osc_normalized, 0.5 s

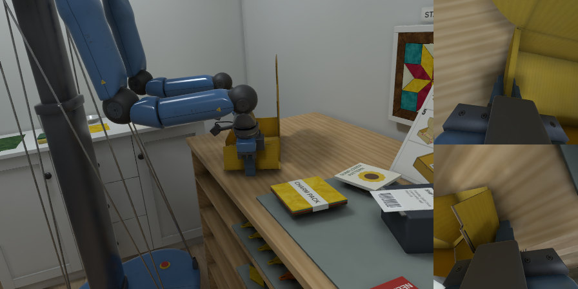R 462 -228 16, 4 19 -98, -21 -96 -19, 0. L 530 99 26, 50 -10 -86, -21 -98 0, 13. Base. Camera 373 -1106 419, 0 94 -33, 99 -4 -10

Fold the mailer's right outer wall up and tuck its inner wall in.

[0.009, 0.058, 0.163, 0.330, -0.224, 0.027, 0.66, 0.000, 0.000, 0.000, 0.000, 0.000, 0.000, 0.91, 0.000, -0.002, 0.000]
